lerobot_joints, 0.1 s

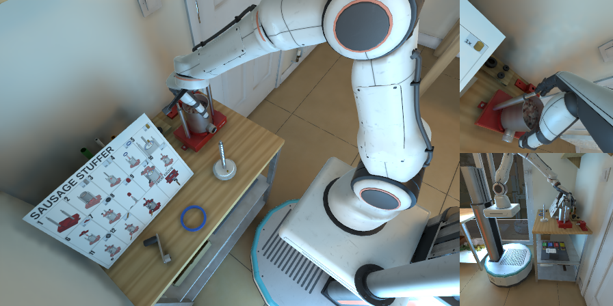R joints -8 21 109 -63 30 50, 683 3 943, -4 -25 -97, 99 -15 0, 123, tips 21 -6 176, 34 138 178, 9 138 178, -14 57 94, -30 55 85. Torso joints 535. Base. Camera 157 374 1614, 36 -37 -86, -77 -63 -5
{"j1.pos": -7.6, "j2.pos": 21.4, "j3.pos": 109.4, "j4.pos": -63.3, "j5.pos": 30.1, "j6.pos": 49.6, "grip.pos": 90, "thumb_x.pos": 21.4, "thumb_y.pos": -5.5, "thumb_z.pos": 176.2, "index_x.pos": 33.6, "index_y.pos": 138.3, "index_z.pos": 178.1, "middle_x.pos": 8.8, "middle_y.pos": 138.4, "middle_z.pos": 177.6, "ring_x.pos": -13.8, "ring_y.pos": 57.0, "ring_z.pos": 94.1, "little_x.pos": -30.4, "little_y.pos": 55.3, "little_z.pos": 84.7, "t1.pos": 535.5, "forward.pos": 0.0, "left.pos": 0.0, "turn_left.pos": 0.0}

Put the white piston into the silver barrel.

{"j1.pos": -7.8, "j2.pos": 20.8, "j3.pos": 108.7, "j4.pos": -61.2, "j5.pos": 31.2, "j6.pos": 46.9, "grip.pos": 90, "thumb_x.pos": 21.5, "thumb_y.pos": -5.4, "thumb_z.pos": 176.3, "index_x.pos": 33.6, "index_y.pos": 138.4, "index_z.pos": 178.0, "middle_x.pos": 8.8, "middle_y.pos": 138.2, "middle_z.pos": 177.6, "ring_x.pos": -13.8, "ring_y.pos": 57.0, "ring_z.pos": 94.1, "little_x.pos": -29.5, "little_y.pos": 55.4, "little_z.pos": 84.3, "t1.pos": 535.3, "forward.pos": -0.2, "left.pos": 0.0, "turn_left.pos": 0.0}
